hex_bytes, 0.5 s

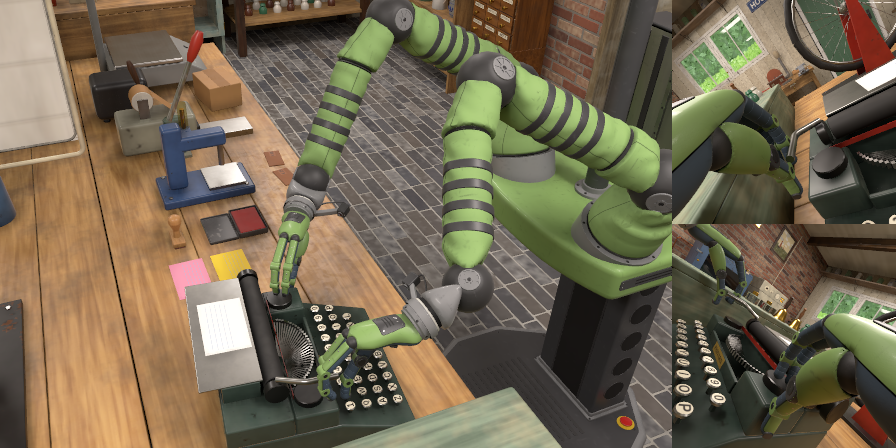R -92 829 978, -16 78 -61, -19 -63 -75, 45, tips 15 10 146, 23 71 143, 6 71 144. L 9 790 696, -45 87 -22, 78 50 37, 18, tips 15 -25 146, 22 -58 144, 6 -57 144. Camera 945, 0 57 82, 100 0 0

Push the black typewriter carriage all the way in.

7F58377B17C57F37F4A2D8008008008008008008128077FF78B7DF8087FA7FF7EADD4800800800800800800800800800
